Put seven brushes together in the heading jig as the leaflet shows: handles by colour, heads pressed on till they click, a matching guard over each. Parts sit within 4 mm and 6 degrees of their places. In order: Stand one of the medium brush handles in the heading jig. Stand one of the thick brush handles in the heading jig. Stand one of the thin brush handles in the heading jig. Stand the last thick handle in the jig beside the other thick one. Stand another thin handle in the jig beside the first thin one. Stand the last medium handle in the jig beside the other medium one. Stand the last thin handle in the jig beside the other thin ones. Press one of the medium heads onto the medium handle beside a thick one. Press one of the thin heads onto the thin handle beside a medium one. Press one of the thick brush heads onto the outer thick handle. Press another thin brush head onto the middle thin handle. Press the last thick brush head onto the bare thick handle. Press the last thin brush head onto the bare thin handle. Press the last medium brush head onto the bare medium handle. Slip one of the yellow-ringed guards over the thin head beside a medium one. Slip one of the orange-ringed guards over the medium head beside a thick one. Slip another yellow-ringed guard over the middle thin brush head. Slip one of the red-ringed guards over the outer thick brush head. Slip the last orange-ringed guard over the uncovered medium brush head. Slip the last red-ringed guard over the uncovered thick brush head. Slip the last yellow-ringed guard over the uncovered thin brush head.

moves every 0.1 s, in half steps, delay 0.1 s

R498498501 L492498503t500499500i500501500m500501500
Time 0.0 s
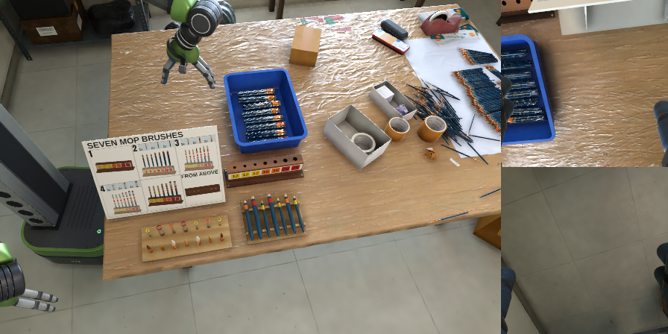C558 R361742292500600500600500497126t500425646i512574647m488574647e327678361 L461694445500600500400500503126t500575645i512426647m488426647e400608469

R504494499498500497500 L496500501499498498500t500491500i500509500m500509500
R513490497495500494500 L502502496496494495500t500488500i500512500m500512500
R534480491487500487500 L512506486494486489500t500489500i500511500m500511500
R554472485479500481500 L523512477490476485500t500489500i500511500m500511500
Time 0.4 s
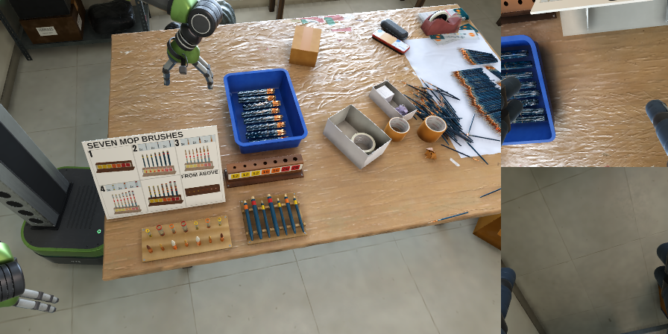C558 R362742292502600499600498497126t500425646i512574647m488574647e327678361 L461694444501600499400501501113t500565646i512436647m488436647e400608469

R575462479473498473500 L528516468489468480500t500489500i500511500m500511500
R588454479468498466500 L533516461485464478500t500489500i500511500m500511500
R593444479467500462500 L528512465487466480500t500489500i500511500m500511500
R597438484469500461500 L519506475490476487500t500489500i500511500m500511500
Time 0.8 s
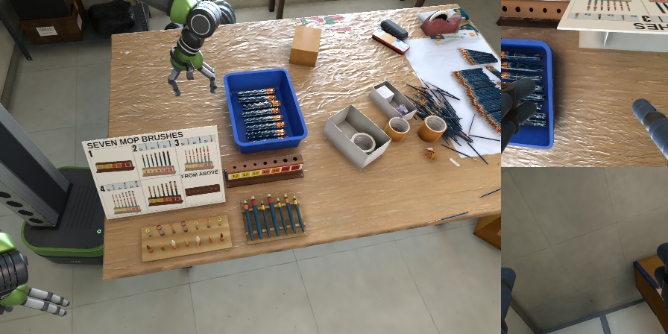C558 R374736288516598485599484499126t500425646i512574647m488574647e327678363 L467697439512599495402511485087t500553646i512449647m488449647e400609469

R578446489474500467500 Lt500489500i500511500m500511500
R549464494 Lt500489500i500511500m500511500
Lt500489500i500512500m500512500
L494498505499500498500t500488500i500512500m500512500
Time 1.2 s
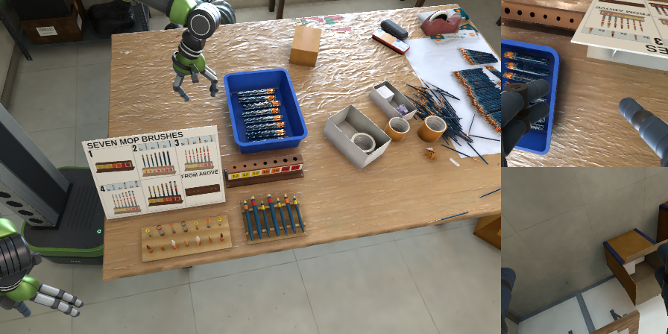C558 R387728286531591472595468502126t500425646i512574647m488574647e327679365 L469698436516598493404514476062t500540646i512461647m488461647e400608468

Lt500488500i500512500m500512500
Lt500487500i500513500m500513500
Lt500487500i500513500m500513500
Lt500495499i500504499m500504499
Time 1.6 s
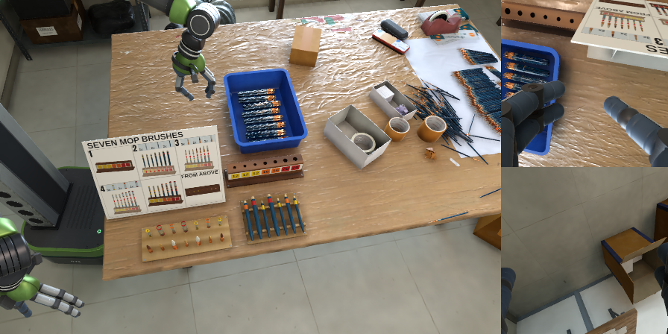C558 R387728286532590472594467502126t500425646i512574647m488574647e327679365 L469698436516598493404514476032t500525646i512476647m488476647e400607468

Lt500487496i500510497m500510497
Lt500495499i500504499m500504499
R497496502 Lt500488496i500509498m500509498
R495496504 L494496502t500503501i500499501m500499501
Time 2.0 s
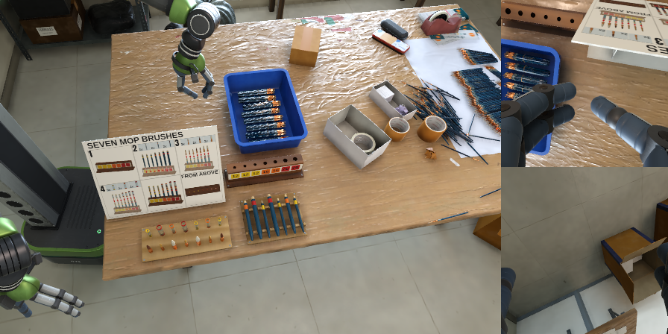C558 R387728286532590472594467502126t500425646i512574647m488574647e327679365 L469698436516598493404514476013t500514644i512484645m488484645e400606468

hold
Lt500506503
hold
Lt500501501
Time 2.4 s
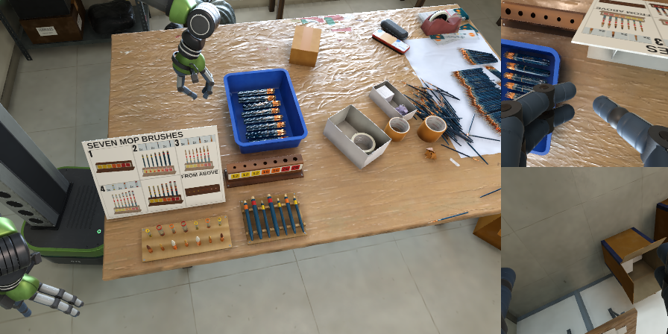C558 R387728286532590472594467502126t500425646i512574647m488574647e327679366 L469698436516598493404514476017t500517646i512483646m488483646e400607468

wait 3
L497498502
L499500498499496498500
L505502493496492495500
L508504488493486495500
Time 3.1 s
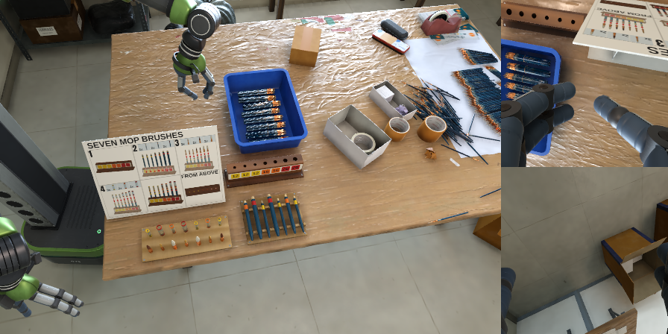C558 R387728286532590472594467502126t500425646i512574647m488574647e327679366 L470698436517598493404514476017t500518646i512483646m488483646e400609468

L515502483491482492500
L517504479488476492500e484562505
L519502475487472490500e479568506
L516500472484468490500e473582508
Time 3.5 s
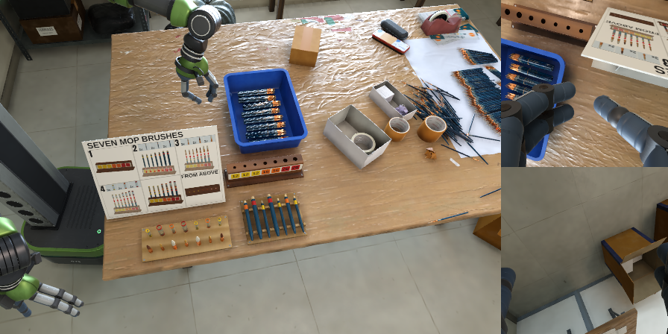C558 R387728286532590472594467502126t500425646i512574647m488574647e327679366 L473699432521597490408517465017t500518646i512483646m488483646e399614469

L512496470481466489500
L506492469478466489500
L498488468475466491500
L490482467474466493500
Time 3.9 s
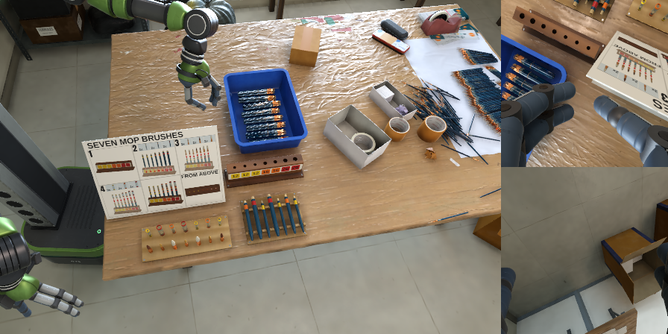C558 R387728286532590472594467502126t500425646i512574647m488574647e327679366 L476699427529595486417517447017t500518646i512483646m488483646e393629470

L479476471471466495500
L468470472469466496500
L457466475469468499500
L447462478469472499500
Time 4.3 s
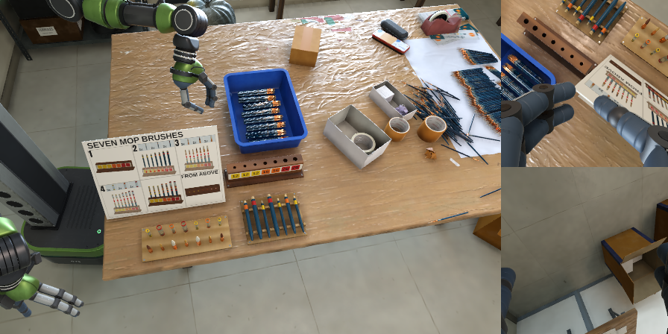C558 R387728286532590472594467502126t500425646i512574647m488574647e327679366 L474695422535591478429510430018t500518646i512483646m488483646e385643473

L441458483468476502500
L435456485470480504500
L434456488472482504500
L434458491475486504500
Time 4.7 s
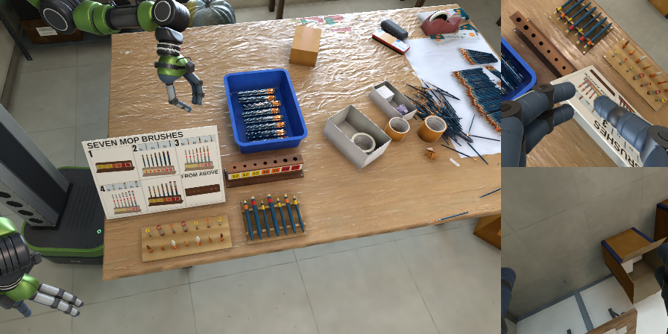C558 R387728286532590472594467502126t500425646i512574647m488574647e327679366 L465688418538587468439497421018t500518646i512483646m488483646e374656476

L439462494478488505500
L446466497481492505500
L455474498485494504500
L466480499490496503500
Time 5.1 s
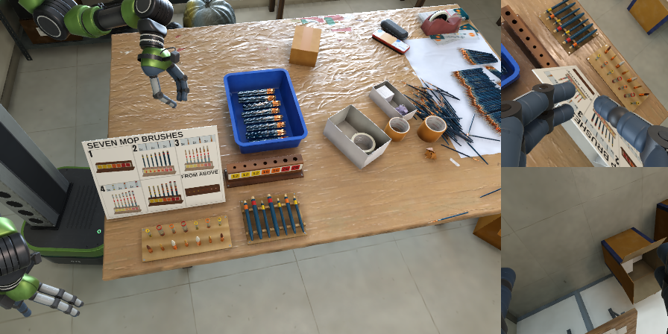C558 R387728286532590472594467502126t500425646i512574647m488574647e327679366 L456682416538583460445486418018t500518646i512483646m488483646e366664478

hold
L488492502
L494496502497500500500
L497498502
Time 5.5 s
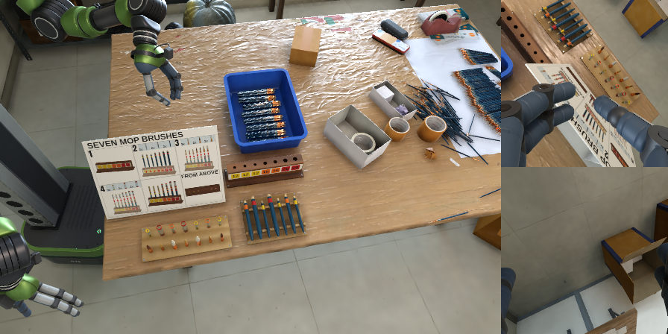C558 R387728286532590472594467502126t500425646i512574647m488574647e327679366 L452681416538583458446483417018t500518646i512483646m488483646e363666479

hold
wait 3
L495496504
hold
hold
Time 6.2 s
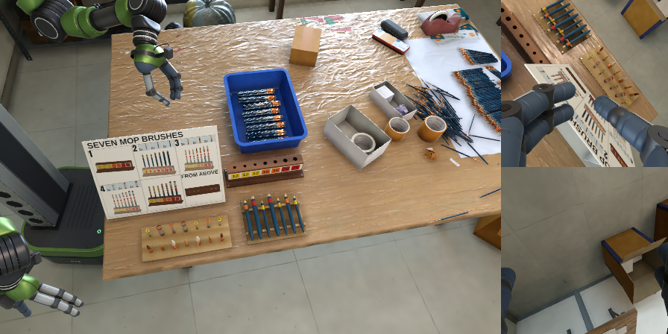C558 R387728286532590472594467502126t500425646i512574647m488574647e327679366 L452681416538582457446482418018t500518646i512483646m488483646e363666479

hold
R507488502496500495500 L498498504
R520478502494500489500
R542462502489500480500
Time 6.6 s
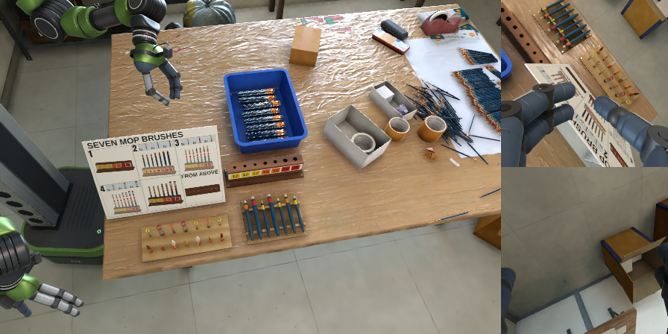C558 R387727286533590471594466502126t500425646i512574647m488574647e327679366 L452680416538582458446482418018t500518646i512483646m488483646e362666480

R561446503483502472500
R575430504480502465500
R583418505478502459500
R586410511478502456500
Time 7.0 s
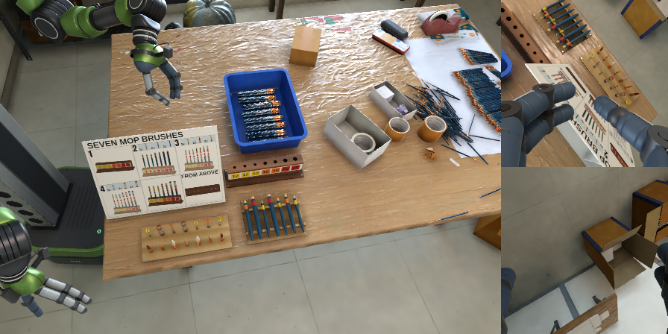C558 R397719286545581464588453505126t500425646i512574647m488574647e327679367 L452680416538582458446482418018t500518646i512483646m488483646e362666480

R585406514480500455500
R580402521481500454500
R577398526483500452500
R572394530485500453500
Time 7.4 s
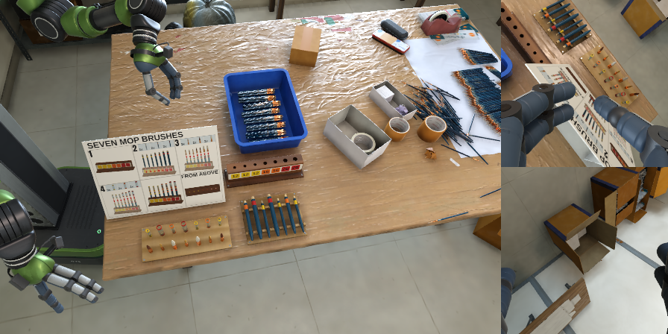C558 R411704288563564455575434511126t500425646i512574647m488574647e327680369 L452680416538582458446482418018t500518646i512483646m488483646e362666480

R569392535487500452500
R564390539489500450500
R559388542491500451500
R554386546493498449500
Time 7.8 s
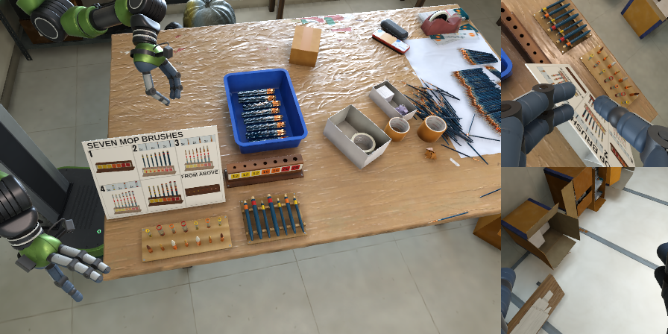C558 R423687293576542451555418515126t500425646i512574647m488574647e326680372 L452680416538582458446482418018t500518646i512483646m488483646e362666480

R547384550496498450500
R541384555496498450500
R535382557499496450500
R530382560500496449500
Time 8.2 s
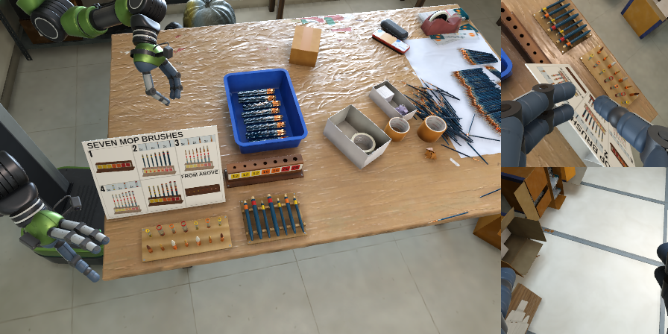C558 R431668300585519451531407518126t500425646i512574647m488574647e325681374 L452680416538582458446482418018t500518646i512483646m488483646e362666480

R526380561501494450500
R518382565504494451500
R513382564504494451500
R505388565505492452500
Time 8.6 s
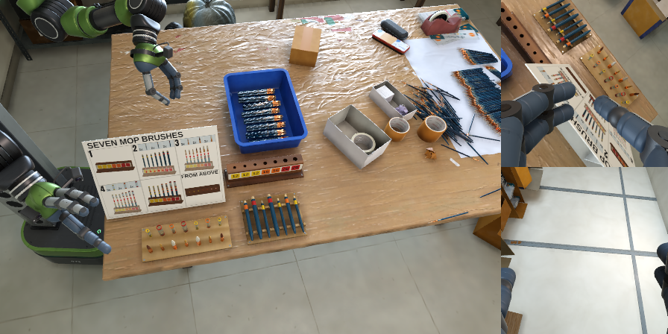C558 R436649310588496453504401517126t500425646i512574647m488574647e325681376 L452680416538582457446482418018t500518646i512483646m488483646e362666480

R502396560506492457500
R497416551505494465500
R497438538504494473500
R497464522
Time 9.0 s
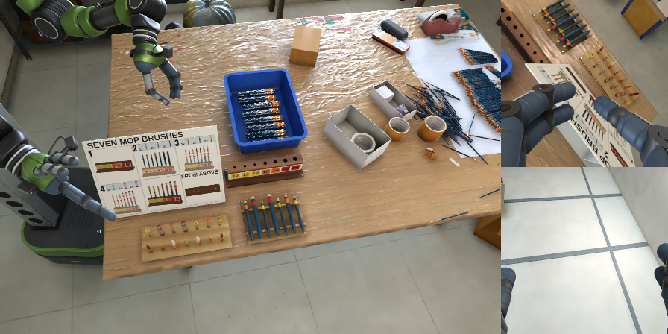C558 R436633319587478455482403513126t500425646i512574647m488574647e324681377 L452680416538582457446482418018t500518646i512483646m488483646e362666480

hold
hold
hold
hold
hold
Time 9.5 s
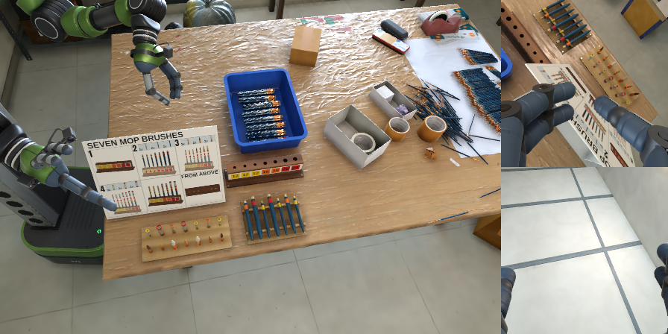C558 R436630321586474457477403512126t500425646i512574647m488574647e324681378 L452680416538582457446482418018t500518646i512483646m488483646e362666480

B500498502
B500494505
B499489508
B499484511
B499480515
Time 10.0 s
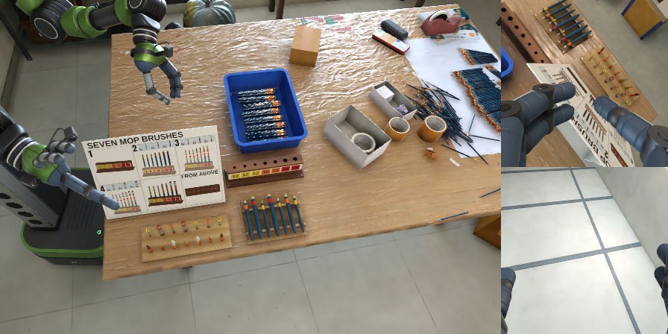C558 R438629321587474458477403512126t500425646i512574647m488574647e324681376 L452680417539582458447482417018t500518646i512483646m488483646e362666478

B499475519
B499471523
R497498500 B499466526
B499462529
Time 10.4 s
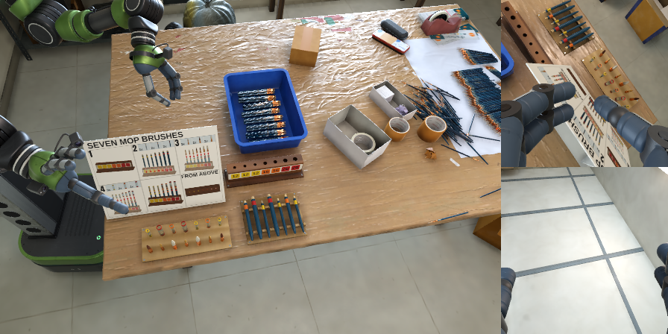C558 R443630319589474462476403510126t500425646i512574647m488574647e327681368 L453680415541582460451482414018t500518646i512483646m488483646e359666472

B498459531
B499455534
B499451537
B499448540
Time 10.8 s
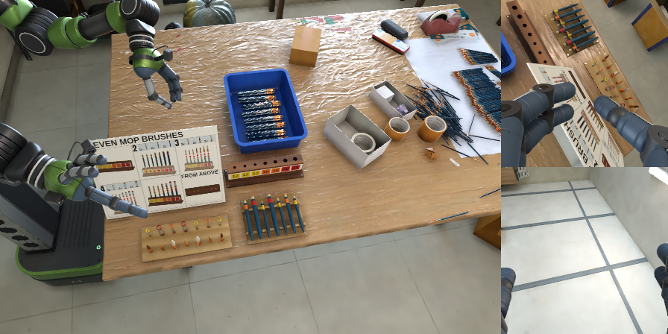C558 R452630316592474470475403508126t500425646i512574647m488574647e332681355 L453680413544582464459482411018t500518646i512483646m488483646e355666462

B498445542
B499442544
B499439547
B499437548
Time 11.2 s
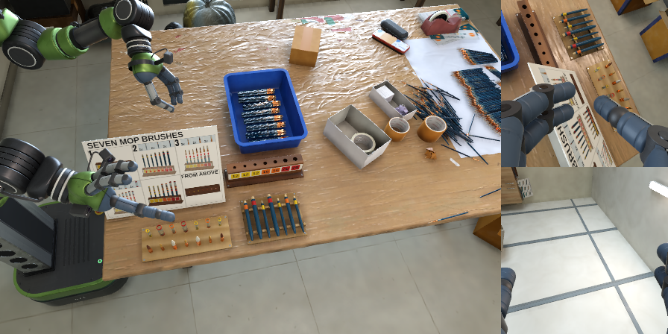C558 R465630314595474481475403505126t500425646i512574647m488574647e341681338 L455680410548582469470482406018t500518646i512483646m488483646e352666447

B499435550
B499433551
B499432552
B499430553
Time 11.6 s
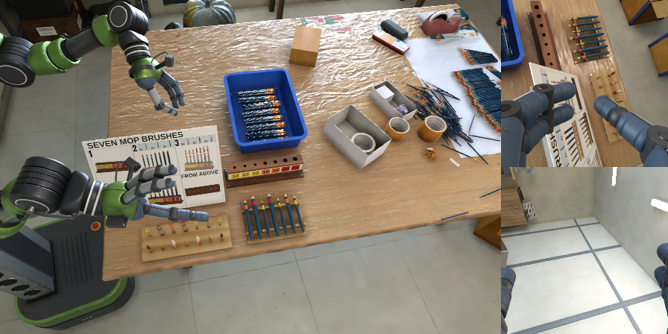C558 R481630313596474495474403502126t500425646i512574647m488574647e355681320 L457680407552582476483482403018t500518646i512483646m488483646e350666429

B500429554
B499429555
B499429554
B499429554
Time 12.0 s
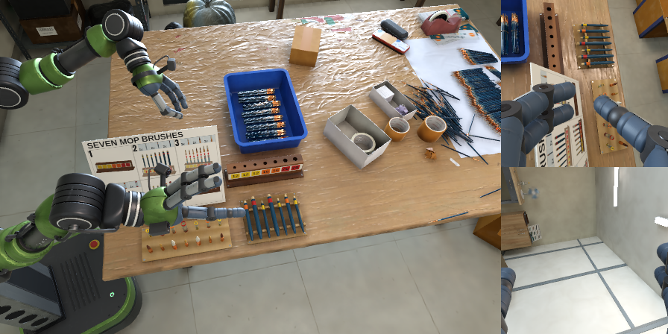C558 R497630315596474509474403498126t500425646i512574647m488574647e372681303 L460680404555582484498482402018t500518646i512483646m488483646e351666410

B500429554
B499430554
B499431553
B499432552
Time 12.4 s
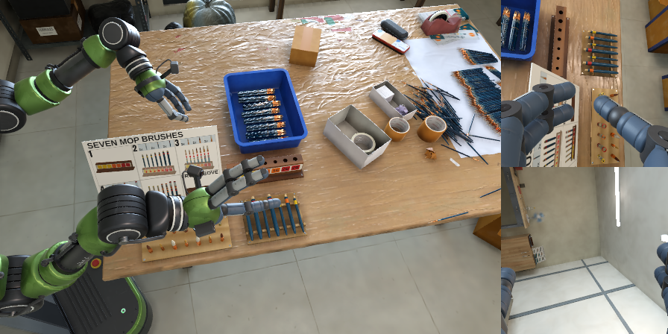C558 R514630319594474524475403494126t500425646i512574647m488574647e392681288 L463680402557582493513482402018t500518646i512483646m488483646e354666391

B500434550
B499436549
B499438547
B499440546
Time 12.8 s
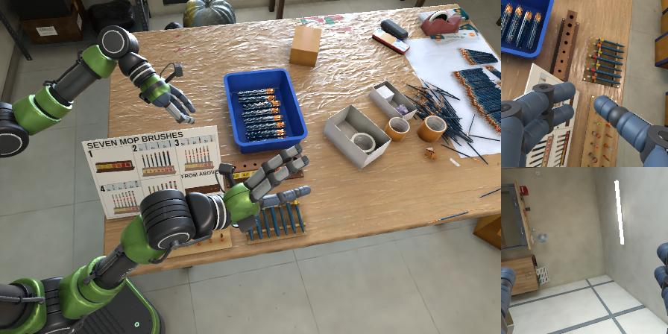C558 R529630326589474537476403490126t500425646i512574647m488574647e413681277 L467680400557582501527482405018t500518646i512483646m488483646e360666373

B499443544
B499446541
B498450538
B499453536
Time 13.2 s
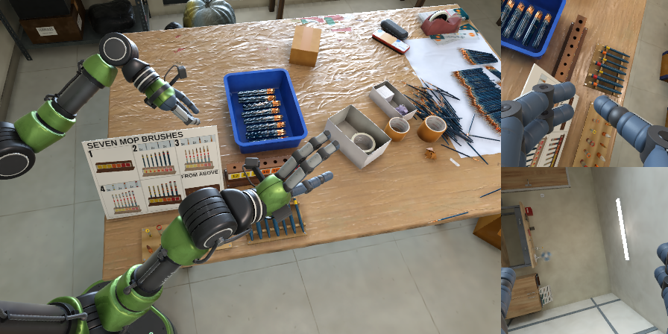C558 R541630333584474548478403487126t500425646i512574647m488574647e431681270 L470680399556582508539482410018t500518646i512483646m488483646e368666359

B499457534
B499460531
B498464527
B499468524
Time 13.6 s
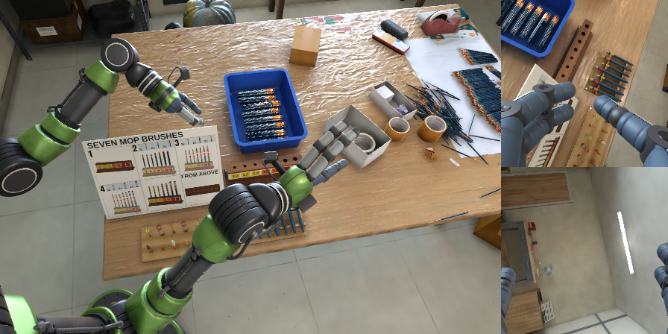C558 R549630340579474556479403485126t500425646i512574647m488574647e446681267 L472680399555582514548482414018t500518646i512483646m488483646e374666349

B499473521
B499477517
B499482514
B499487510
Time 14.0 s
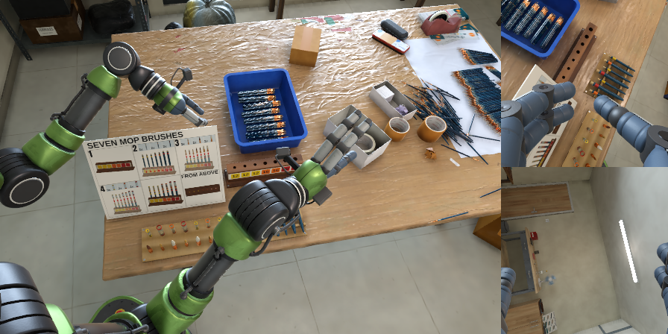C558 R555630344575474561480403484126t500425646i512574647m488574647e456681265 L474680398554582517553482417018t500518646i512483646m488483646e379666342

B499491507
hold
B500497502
B500496503
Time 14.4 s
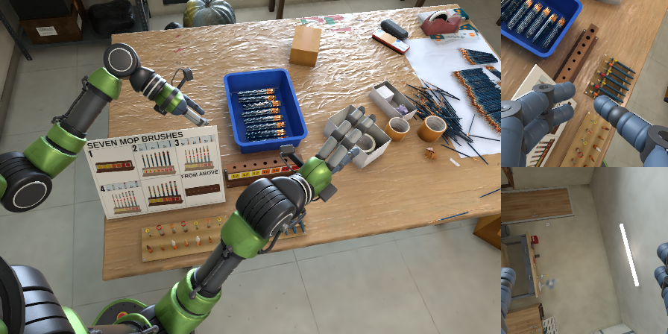C558 R556630346574474562480403483126t500425646i512574647m488574647e460681265 L474680398554582518555482418018t500518646i512483646m488483646e381666340

B500491507
B499486511
B499481514
B499476517
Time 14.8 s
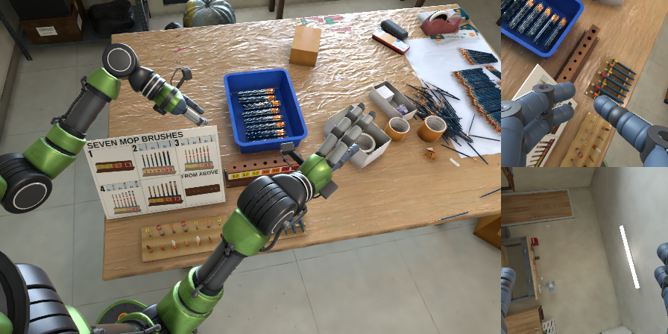C558 R556629348573474564480403483126t500425646i512574647m488574647e463681264 L474680399554582519556482419018t500518646i512483646m488483646e383666339

B499472520
B499468523
B499464526
B499460529
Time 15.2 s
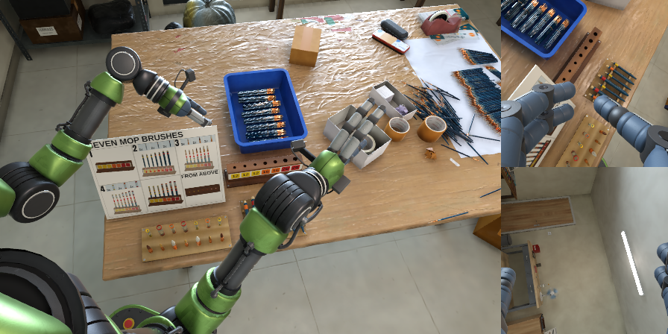C558 R562630352569474568481403482126t500425646i512574647m488574647e472681264 L477680398553582522560482422018t500518646i512483646m488483646e388666333

B498457531
B498453534
B498450536
B499446539
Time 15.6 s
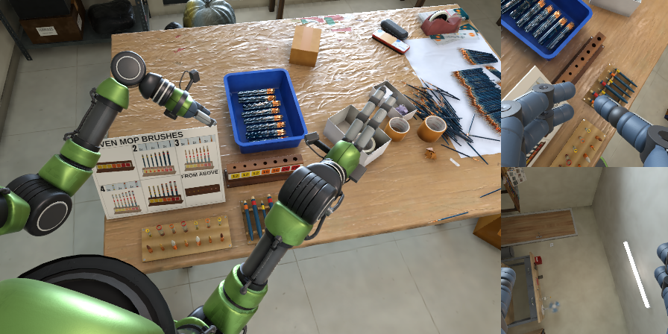C558 R568630359563474573483403480126t500425646i512574647m488574647e487681263 L480680398551582527567482428018t500518646i512483646m488483646e397666325

B499444541
B499441543
B499438544
B499436546
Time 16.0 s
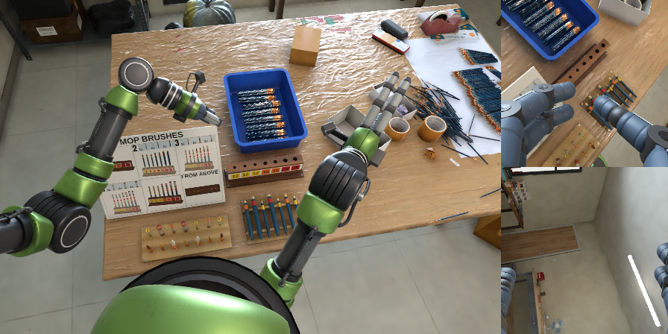C558 R577630369554474580485403479126t500425646i512574647m488574647e506681265 L484680397547582532575482436018t500518646i512483646m488483646e410666317

B499434548
B498433549
B498431550
B499431550
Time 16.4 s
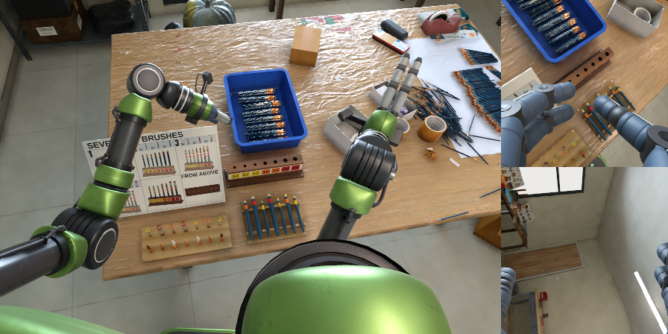C558 R584630383543474587488403477126t500425646i512574647m488574647e529681270 L489680398542582538583482447018t500518646i512483646m488483646e426666308

B499430551
B499429551
B499429552
B499429551
